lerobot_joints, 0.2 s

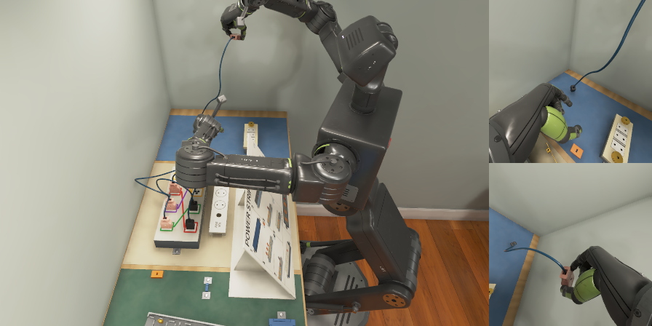R joints 119 39 -82 92 69 -105 34, 526 -253 1239, 2 -42 -91, 100 2 1, 17, tips 15 24 124, 15 67 125, 7 45 63, -10 43 56, -23 42 50. L joints 95 26 -112 96 57 -22 100, 527 -71 952, -14 -65 -75, -98 19 1, 28, tips 15 -17 124, 15 -76 126, 6 -43 75, -10 -40 66, -21 -39 59. Torso joints 411. Base. Camera -23 814 1768, 31 -65 -70, -90 -44 1
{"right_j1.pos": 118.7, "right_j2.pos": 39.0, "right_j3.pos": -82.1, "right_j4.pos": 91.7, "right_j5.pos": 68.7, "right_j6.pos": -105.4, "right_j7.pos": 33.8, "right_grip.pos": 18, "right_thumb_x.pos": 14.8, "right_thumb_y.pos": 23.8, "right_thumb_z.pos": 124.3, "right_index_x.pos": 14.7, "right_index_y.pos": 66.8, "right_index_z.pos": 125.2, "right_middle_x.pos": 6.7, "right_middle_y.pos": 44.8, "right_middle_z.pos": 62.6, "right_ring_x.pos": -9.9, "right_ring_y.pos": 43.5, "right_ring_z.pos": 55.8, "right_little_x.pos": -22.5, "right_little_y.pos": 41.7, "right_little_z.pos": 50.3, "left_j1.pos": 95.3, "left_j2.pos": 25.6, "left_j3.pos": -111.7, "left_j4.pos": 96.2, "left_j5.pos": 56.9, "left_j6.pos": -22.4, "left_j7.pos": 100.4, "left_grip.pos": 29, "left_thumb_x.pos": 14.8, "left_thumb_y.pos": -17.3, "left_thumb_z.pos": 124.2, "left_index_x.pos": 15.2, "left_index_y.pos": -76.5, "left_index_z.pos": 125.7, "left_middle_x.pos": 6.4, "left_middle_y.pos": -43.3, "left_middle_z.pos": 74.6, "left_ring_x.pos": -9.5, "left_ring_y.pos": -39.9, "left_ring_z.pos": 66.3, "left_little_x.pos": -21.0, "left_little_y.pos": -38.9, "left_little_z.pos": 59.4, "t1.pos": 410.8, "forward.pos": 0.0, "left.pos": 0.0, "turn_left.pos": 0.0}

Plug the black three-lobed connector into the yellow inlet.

{"right_j1.pos": 121.6, "right_j2.pos": 40.7, "right_j3.pos": -82.7, "right_j4.pos": 91.2, "right_j5.pos": 72.2, "right_j6.pos": -105.2, "right_j7.pos": 33.2, "right_grip.pos": 2, "right_thumb_x.pos": 16.8, "right_thumb_y.pos": 45.6, "right_thumb_z.pos": 118.3, "right_index_x.pos": 17.7, "right_index_y.pos": 47.8, "right_index_z.pos": 119.2, "right_middle_x.pos": 6.6, "right_middle_y.pos": 44.8, "right_middle_z.pos": 62.7, "right_ring_x.pos": -10.0, "right_ring_y.pos": 43.5, "right_ring_z.pos": 55.9, "right_little_x.pos": -22.2, "right_little_y.pos": 41.7, "right_little_z.pos": 50.2, "left_j1.pos": 94.8, "left_j2.pos": 25.6, "left_j3.pos": -111.3, "left_j4.pos": 96.1, "left_j5.pos": 56.0, "left_j6.pos": -22.5, "left_j7.pos": 100.9, "left_grip.pos": 29, "left_thumb_x.pos": 15.0, "left_thumb_y.pos": -16.6, "left_thumb_z.pos": 124.2, "left_index_x.pos": 15.2, "left_index_y.pos": -76.5, "left_index_z.pos": 125.6, "left_middle_x.pos": 6.4, "left_middle_y.pos": -43.4, "left_middle_z.pos": 75.0, "left_ring_x.pos": -9.5, "left_ring_y.pos": -39.9, "left_ring_z.pos": 66.5, "left_little_x.pos": -20.8, "left_little_y.pos": -38.9, "left_little_z.pos": 59.4, "t1.pos": 409.6, "forward.pos": 0.1, "left.pos": 0.0, "turn_left.pos": 0.0}
